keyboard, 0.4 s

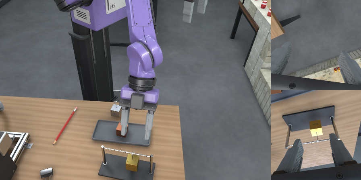R 3 503 408, -10 88 -46, 98 0 -22, 54. L 212 341 811, 0 100 0, 63 0 78, 94. Camera 629, 0 65 76, 100 0 0

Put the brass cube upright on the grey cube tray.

R> a1 f10 s5
